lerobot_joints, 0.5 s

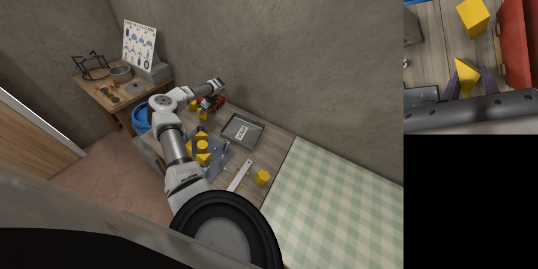R joints -48 94 107 72 104 78 -102, 867 222 845, 11 36 -93, 96 -28 0, 37. Torso joints 647. Base. Camera 242 24 1431, 59 20 -79, 32 -95 0
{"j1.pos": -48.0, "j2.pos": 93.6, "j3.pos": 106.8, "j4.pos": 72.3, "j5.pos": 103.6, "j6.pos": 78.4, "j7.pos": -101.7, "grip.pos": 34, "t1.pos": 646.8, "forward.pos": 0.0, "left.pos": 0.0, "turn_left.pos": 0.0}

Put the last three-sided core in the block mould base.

{"j1.pos": -58.4, "j2.pos": 103.0, "j3.pos": 101.1, "j4.pos": 95.1, "j5.pos": 100.3, "j6.pos": 80.9, "j7.pos": -99.2, "grip.pos": 25, "t1.pos": 646.8, "forward.pos": -0.1, "left.pos": 0.3, "turn_left.pos": 0.0}
